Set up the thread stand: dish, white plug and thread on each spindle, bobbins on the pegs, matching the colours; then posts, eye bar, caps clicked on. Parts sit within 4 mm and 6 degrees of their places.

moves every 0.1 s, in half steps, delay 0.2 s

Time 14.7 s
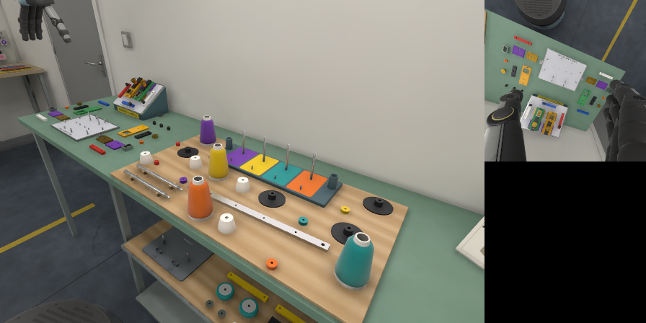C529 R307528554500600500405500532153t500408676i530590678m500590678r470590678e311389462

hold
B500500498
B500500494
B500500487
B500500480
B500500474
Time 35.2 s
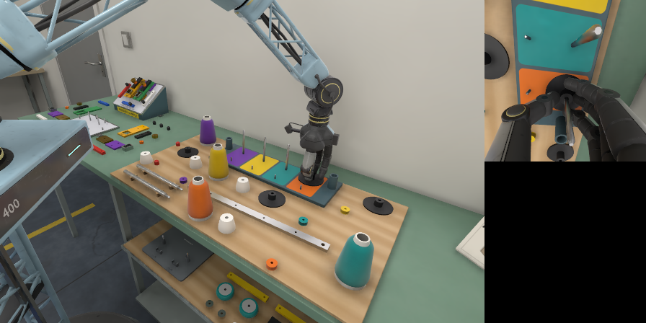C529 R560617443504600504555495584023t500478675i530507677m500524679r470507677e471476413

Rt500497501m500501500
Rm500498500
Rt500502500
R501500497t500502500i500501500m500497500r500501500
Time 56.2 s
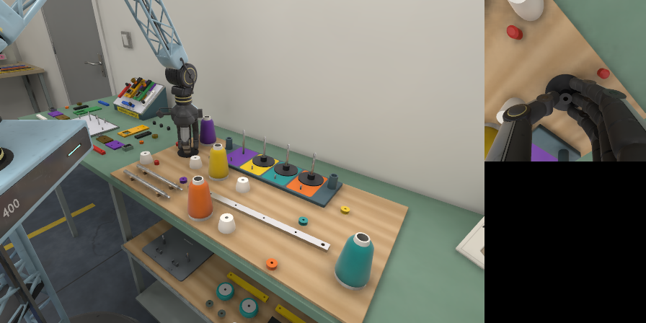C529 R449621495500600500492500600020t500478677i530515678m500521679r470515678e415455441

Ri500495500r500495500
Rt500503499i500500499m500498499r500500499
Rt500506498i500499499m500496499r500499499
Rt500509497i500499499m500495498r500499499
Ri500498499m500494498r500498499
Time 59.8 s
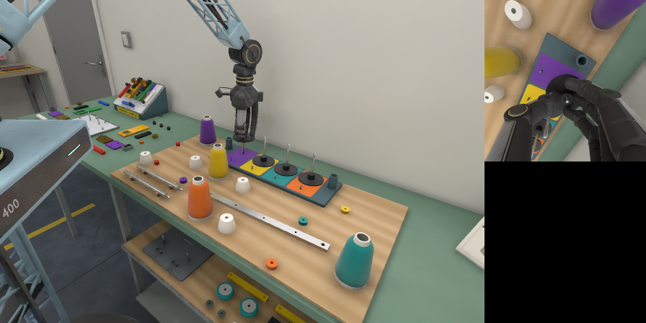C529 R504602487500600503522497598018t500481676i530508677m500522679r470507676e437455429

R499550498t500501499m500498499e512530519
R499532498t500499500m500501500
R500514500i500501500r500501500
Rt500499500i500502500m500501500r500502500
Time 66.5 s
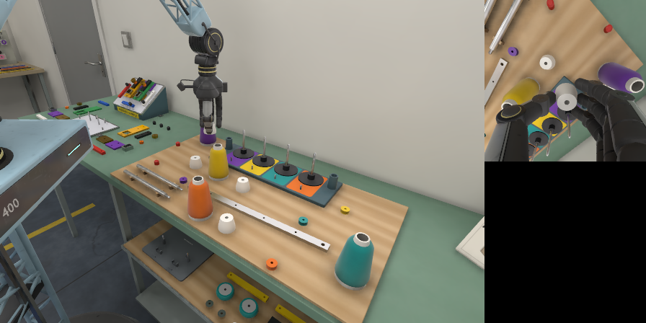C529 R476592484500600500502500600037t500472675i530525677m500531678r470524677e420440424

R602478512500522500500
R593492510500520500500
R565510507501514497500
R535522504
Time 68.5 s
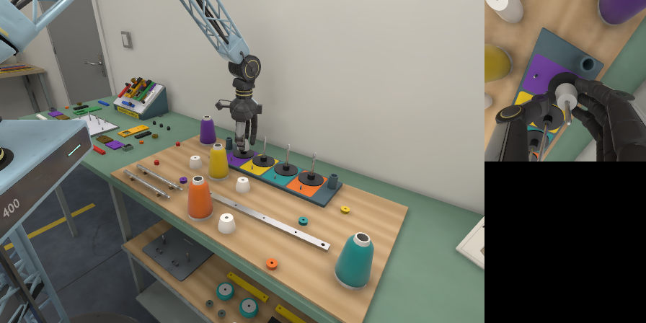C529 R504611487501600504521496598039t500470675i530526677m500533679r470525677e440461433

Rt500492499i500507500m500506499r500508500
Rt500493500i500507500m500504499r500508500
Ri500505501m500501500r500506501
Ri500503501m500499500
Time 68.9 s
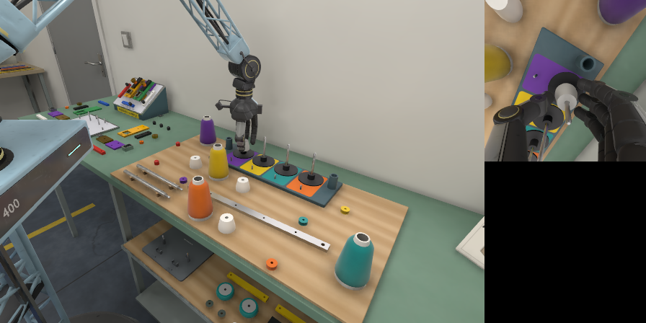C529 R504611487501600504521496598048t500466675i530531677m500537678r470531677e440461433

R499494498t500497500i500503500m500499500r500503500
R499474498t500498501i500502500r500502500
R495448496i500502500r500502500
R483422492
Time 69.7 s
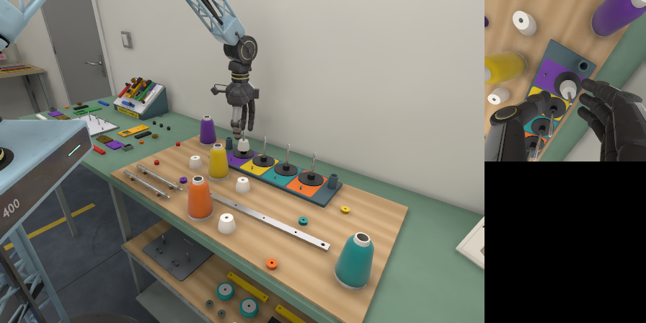C529 R499595485501600504522496597053t500461676i530537678m500537678r470537678e434451427

R407492459496502500500
R405512460496502500500
R405526460
R413542462497502502500
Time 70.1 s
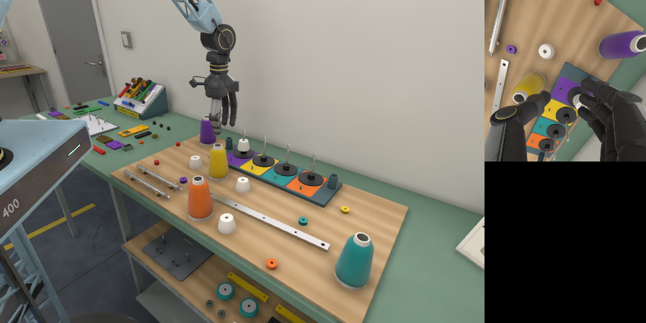C529 R481590477501600502524497597053t500461676i530537678m500537678r470537678e422439421

R423556467e477504516
R443572476498502501500
R462580484
R482568490
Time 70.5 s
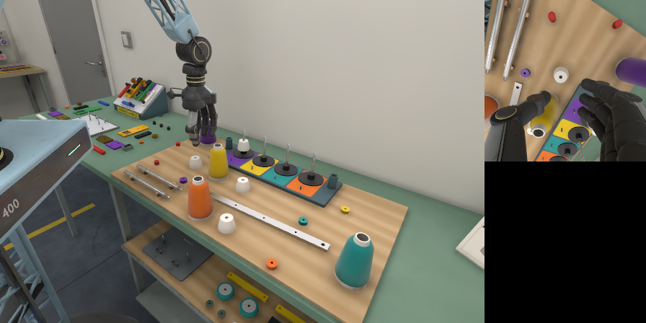C529 R464599470501600501525499597053t500461676i530537678m500537678r470537678e415437421

R495548496498500501500
R498522501
hold
hold
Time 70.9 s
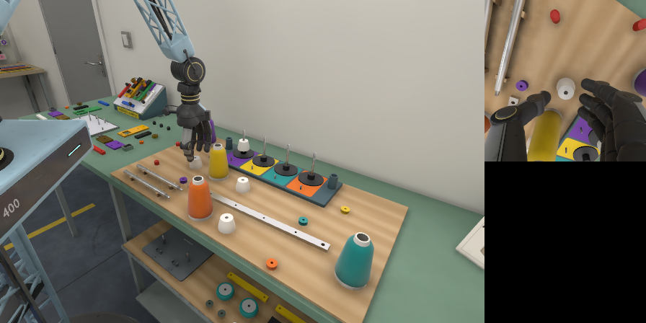C529 R460612469500600500525500597053t500461676i530537678m500537678r470537678e418443428

hold
R502520499t500502500i500498500m500498500r500498500
R502540499502500499500t500506500i500495500m500495500r500495500
R502546499t500509500i500492500m500492500r500492500
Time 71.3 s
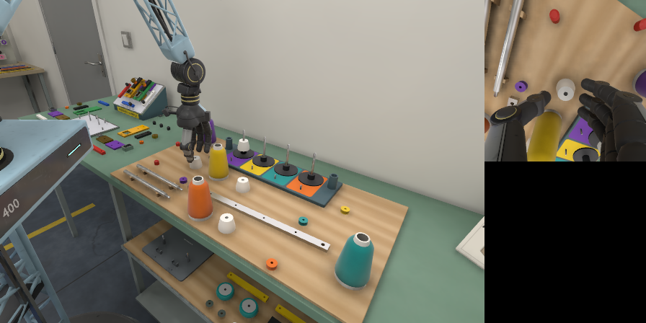C529 R460612469500600500525500597052t500461676i530537678m500537678r470537678e418443428

R500534500t500511500i500490500m500490500r500490500
R499518498t500512500i500489500m500489500r500489500
Rt500501499i500501500m500499500r500501500
Rt500503498i500502500m500498499r500502500
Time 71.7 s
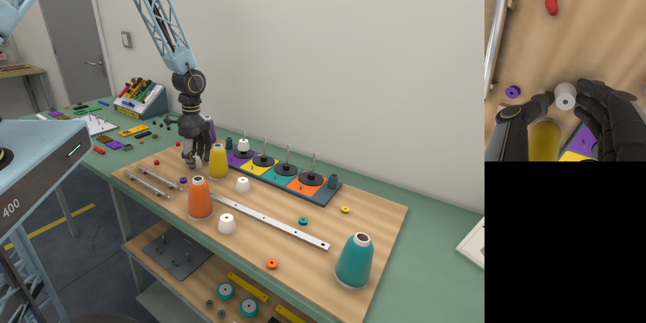C529 R460620469501600500525499597037t500469676i530528678m500530678r470528678e422448432

R500504500t500506497i500502499m500496498r500502499
Rt500508497i500498499m500495498r500498499
Rt500507498m500495499
Rm500494499
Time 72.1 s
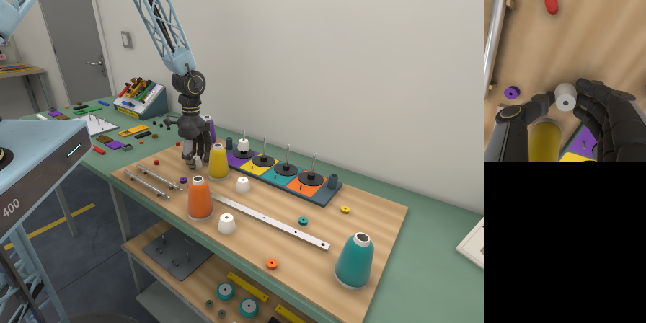C529 R460621469501600501525499597037t500470675i530527677m500530678r470527677e422448432

Rt500507499
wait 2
R503472501
R508442502
R522412501i500499500m500491498r500499500
R538404500e472454459
R560408503e486466462
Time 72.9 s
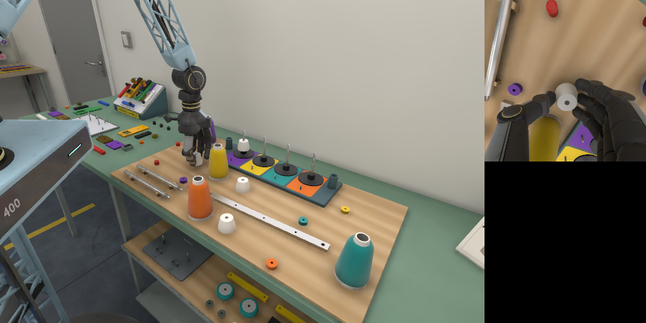C529 R461615469501600501525499597037t500472676i530526677m500532678r470526677e420445429

R576422505e505480471
R593440506e528496480
R603456507
R610472507
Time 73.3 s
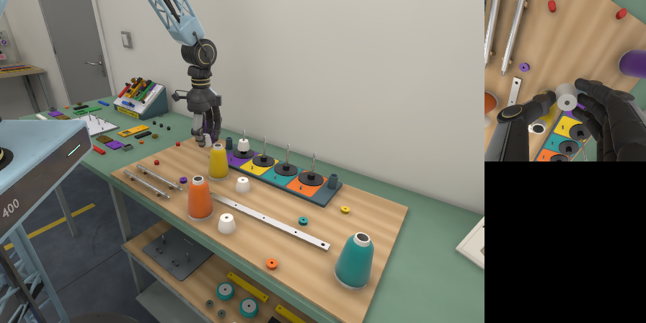C529 R472597469501600501525499597037t500472676i530525677m500532678r470525677e418438421

R612482506
R612488506
R610490507e553538510
R608494508e553540510
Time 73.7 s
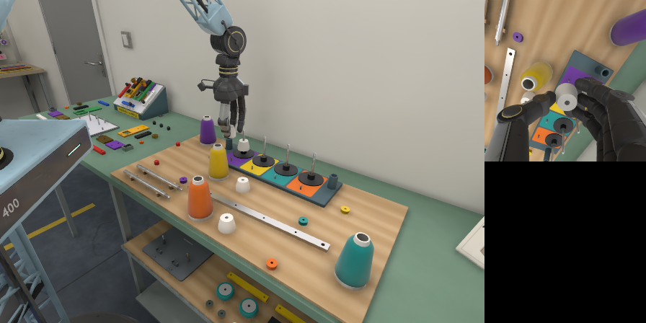C529 R494590471500600500525499597037t500472676i530525677m500532678r470525677e427441420

R600498506e552540508
R576504505e541532505
R548508501e526524505
R522506501
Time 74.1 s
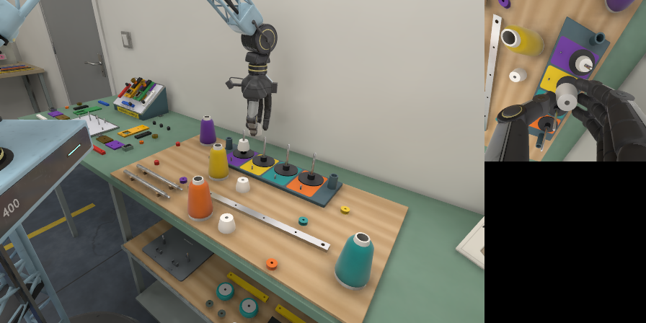C529 R516589472500600500525500597037t500472676i530525677m500532678r470525677e439449421

hold
R500500500502500499500
hold
R499502498502500499500
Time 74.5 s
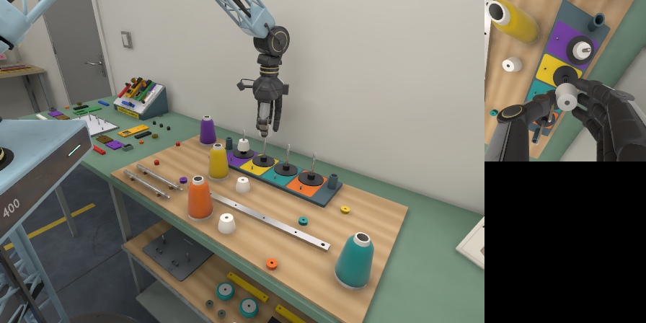C529 R523590472500600501525499597037t500472676i530525677m500532678r470525677e443453422

R499512498503500498500
R497524499505498497500
R497540499
R499554498502500499500
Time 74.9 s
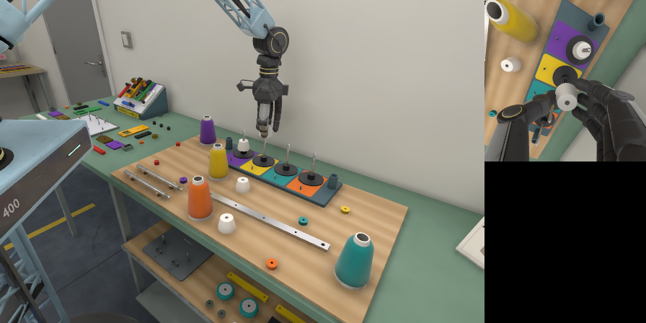C529 R523591472501600502525498597037t500472676i530525677m500532678r470525677e443453422

R499570498
R500578500t500504499i500499500m500492498r500499500
R500564500t500501500m500497500
R500542500t500499500i500501500m500501500r500501500
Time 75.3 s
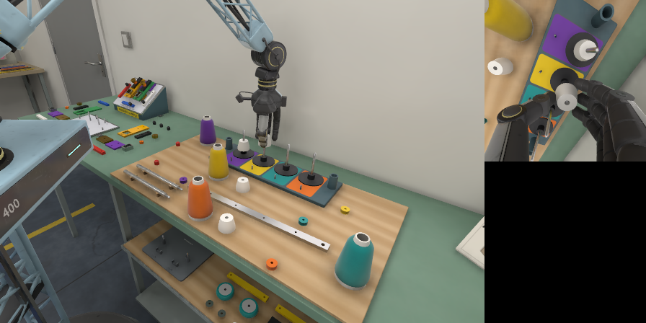C529 R522602472502600503525496597037t500472676i530525677m500532678r470525677e447457423

R499516498
R499506498t500499500i500502500m500501500r500502500
Rt500499500i500502500m500501500r500502500
Rt500497500i500504500m500503500r500504500
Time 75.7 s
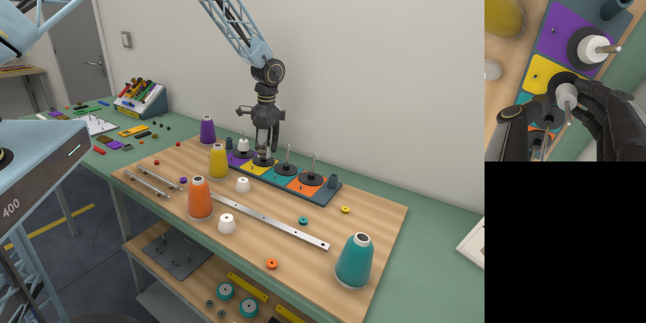C529 R522611472502600503525496597039t500471676i530525677m500533679r470525677e450462425

Rt500491499i500508500m500507499r500508500
Rt500492500i500507501m500505500r500507501
Rt500495500i500505501m500501500r500505501
Ri500503501m500498500r500503501
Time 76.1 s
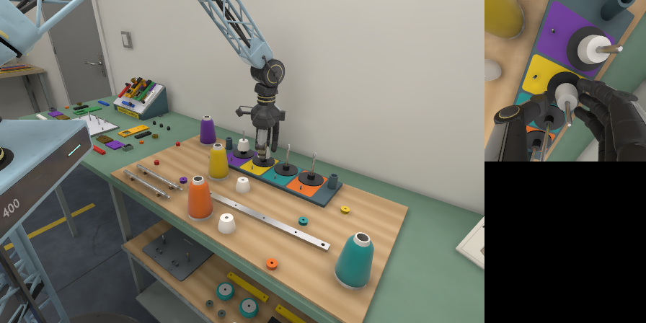C529 R522612472502600504525496597049t500465676i530531677m500538678r470531677e450462425

R500494500t500498500i500503500m500499499r500503500
R499472498m500499500r500503500e485484498
R497444495i500502500
R492416486
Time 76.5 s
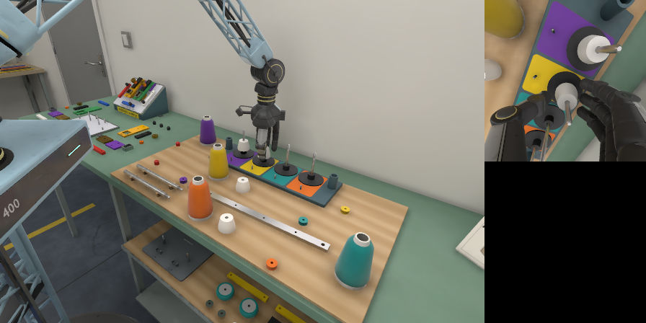C529 R522611472502600504525496597052t500462676i530536678m500537678r470536678e450462425

R488406472
R476428446498502501500
R466462427497502502500
R459504415497502502500
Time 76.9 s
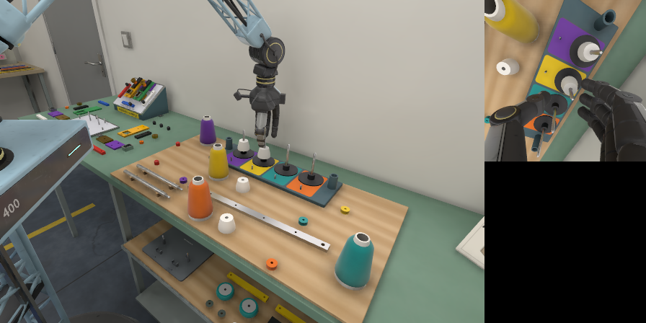C529 R520594468503600504525496597053t500461676i530537678m500537678r470537678e444453421

R458534413497504502500e491478477
R457554416e501490486
R460558419497502502500
R463560422497502502500
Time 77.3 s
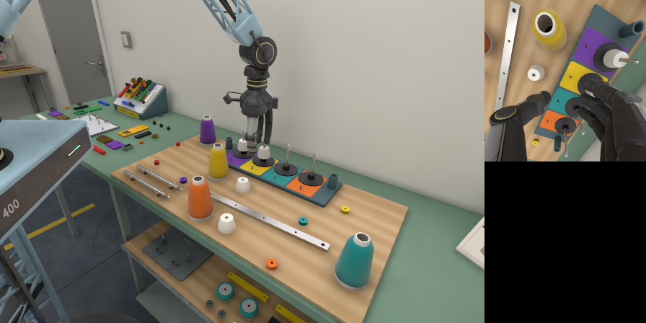C529 R512596451502600502527497596053t500461676i530537678m500537678r470537678e440444413

R466558429
R476550449498502501500
R486536469
R493520485
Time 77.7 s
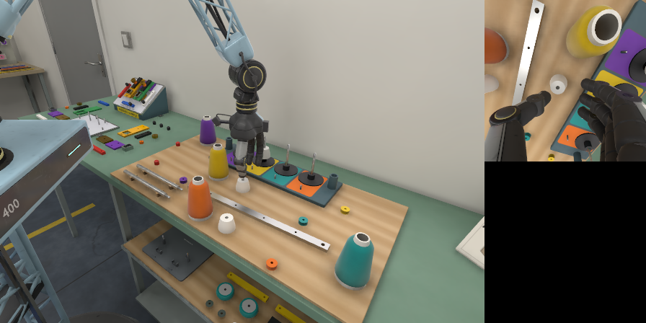C529 R504609436501600501528499596053t500461676i530537678m500537678r470537678e443444410

hold
hold
hold
R499518503498500501500t500503500i500496500m500496500r500496500
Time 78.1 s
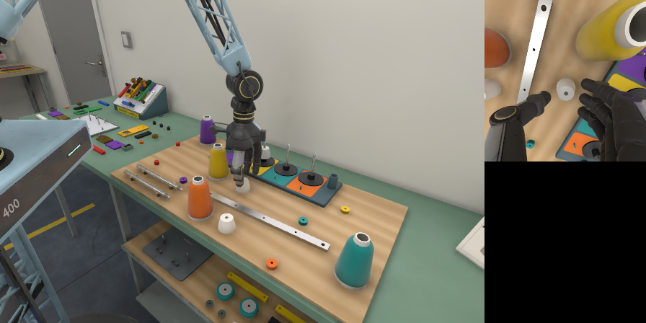C529 R503612433501600500529499596053t500461676i530537678m500537678r470537678e446445409

R499536503498498501500t500507500i500493500m500492500r500493500
R499544503t500510500i500490500m500490500r500490500
R500536500t500511500i500489500m500489500r500489500
R499520498t500512500i500489500m500489500r500489500
Rt500499500i500495500m500499499r500495500
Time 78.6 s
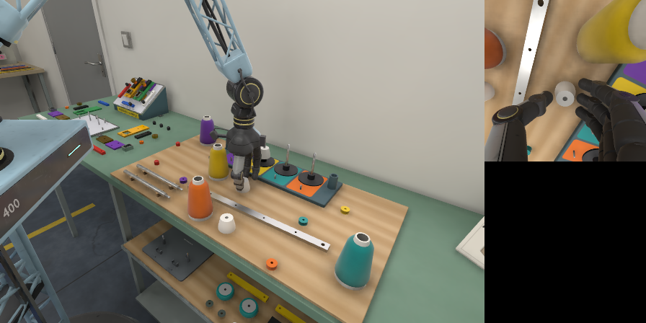C529 R503618434500600499528501596040t500467676i530530678m500530678r470531678e449449412

Ri500495500r500495500
Rt500505498i500500499m500494498r500500499
Rt500509498i500499499r500499499
Rt500512497i500499499m500493499r500499499
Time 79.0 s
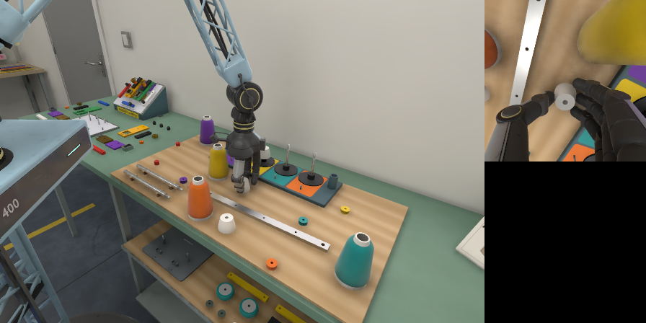C529 R503620434500600500528500596038t500468676i530521678m500529679r470521678e450451412

Rm500492499
Rt500510498
Rt500509498m500491498
hold
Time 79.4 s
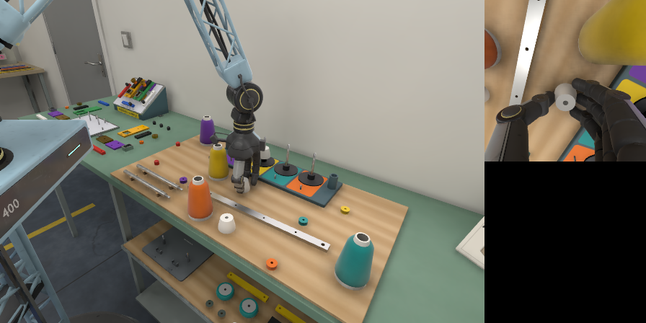C529 R503620434500600500528500596036t500470676i530520677m500529679r470520677e450451412

R503498501
R517478504500502500500
R537454507
R563436511500504500500e490486492
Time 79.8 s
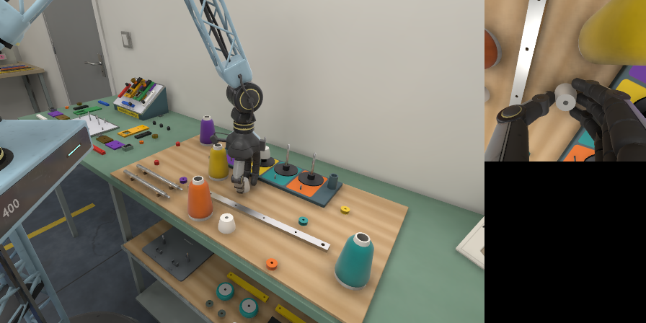C529 R503620434500600500528500596036t500471676i530520677m500530679r470520677e450451412

R583432512500506500500e499494494
R595434517500506500500e509502495
R598436517500506500500e517508494
R598438515502506499500e520514495
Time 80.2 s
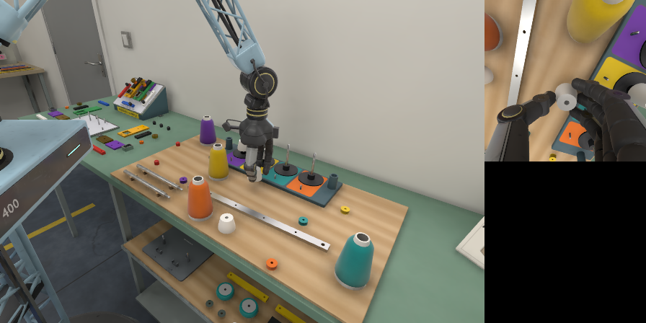C529 R515609436500600500530500595036t500471676i530520677m500530679r470520677e449448410

R598440515502506499500
R599444516502506499500
R600446518502506499500
R599458516502506499500
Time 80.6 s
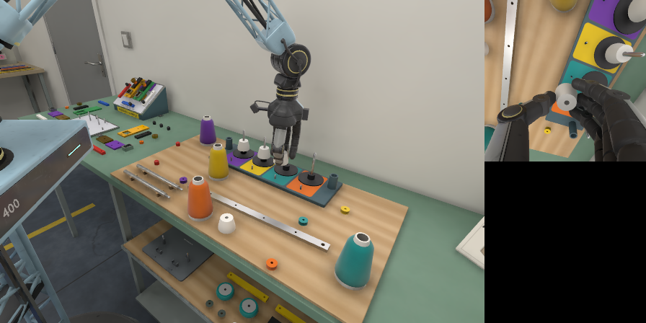C529 R535596439500600500534500594036t500471676i530520677m500531679r470520677e453451409

R592472516502506499500
R565498509
R535518507
R511518503
